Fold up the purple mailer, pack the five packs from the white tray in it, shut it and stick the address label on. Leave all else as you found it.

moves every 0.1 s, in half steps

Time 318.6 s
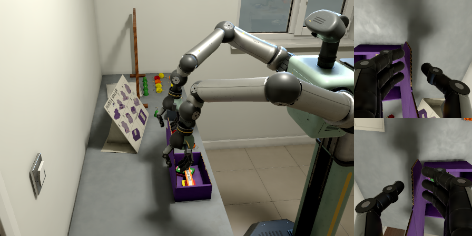C530 R492695576479598497597521514029t500476645i523522647m500522647r477522646e558600629 L502695502480598497403480486027t500523645i523477647m500478647r477478647e580599469

R504528501 L504528501e488530496
L504508499
hold
R504498499
hold
hold
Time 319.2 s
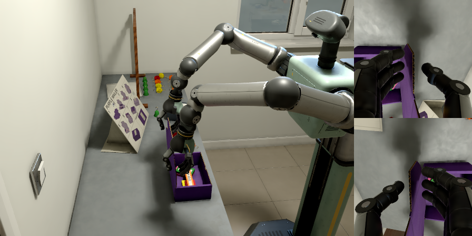C530 R492697576479598497597521514029t500476645i523522647m500522647r477522646e557602629 L502697502479598497403479486028t500524645i523478647m500478647r477478647e579602468

hold
R502500498
L502498500
hold
hold
R504498501500502500500t500501500i500498500m500498500r500499500 L504498501500498500500t500499500i500502500m500503500r500502500
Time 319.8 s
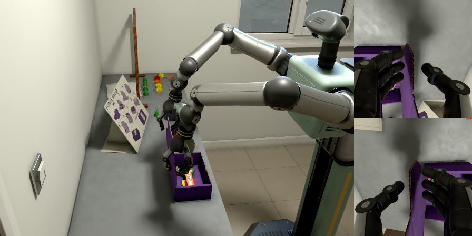C530 R492698576479598497597521514029t500476645i523522647m500522647r477522646e557602629 L502697502479598497403479486028t500524645i523478647m500478647r477478647e579602468

R504498501498504500500t500504500i500495500m500495500r500496500 L504498501500496500500t500496500i500505500m500506500r500505500
R504498501498504500500 L504498501500496500500i500505500r500505500
R504498501498504500500t500504500i500495500m500495500r500496500 L504498501502496500500t500496501i500505500m500506500r500505500
R504498501500506500500t500504500i500495500m500495500r500496500 L504498501502496500500t500496501i500505500m500506500r500505500
R504498501500506500500t500504500i500495500m500495500r500496500 L506498501502494500500t500495500i500505500m500506500r500505500
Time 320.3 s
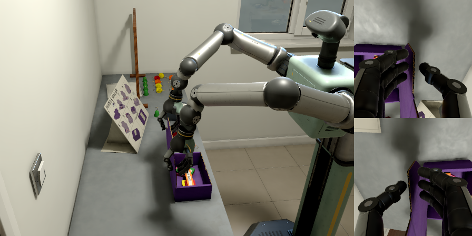C530 R492697576479598497597521509019t500480645i523517647m500516647r477518646e557602630 L502697502479598497404479482017t500520645i523484647m500485647r477483647e580603468

R506498501498510500500t500504500i500495500m500495500r500496500 L508498501502488500500t500494500i500505500m500506500r500505500
R510498501496518499500t500504500i500495500m500495500r500496500 L510498501502482500500t500494500i500505500m500506500r500505500
R510498501496520499500t500504500i500495500m500495500r500496500 L510498503504480501500t500494500i500505500m500506500r500505500
R510498501496522499500t500504500i500495500m500495500r500496500 L510500503506478501500t500494500i500506500m500506500r500505500
R514498498492532499500t500504500i500495500m500495500r500496500 L514500504506468501500t500494500i500506500r500506500
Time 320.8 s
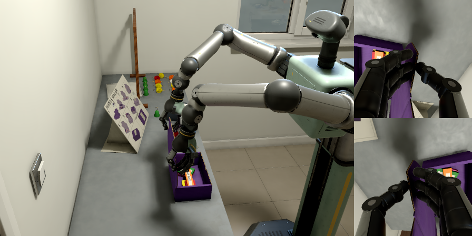C530 R494697576479598497597521491006t500485645i523509647m500509647r477512646e557603631 L504697502480598497409480464001t500513646i523492647m500494648r477489647e580604466

R521498495490544499500t500499500i500495500m500495500r500496500 L517500509508456501500t500498499i500501499m500502499r500502499
R523498495488554498500i500496500m500496500r500496500 L521500511512446504500t500495497i500501499m500503498r500504498
R523498493488560496500t500503498i500499499m500499499r500499499e496510501 L520500515514440504500t500492496i500501499m500504498r500506497
R522498489488562496500t500509497i500499499m500499499r500498499e496508497 L518498519514438502500t500489495i500503499m500504498r500507497
R521496483486562498500t500513496i500498498m500498498r500497498 L517498521514438502500
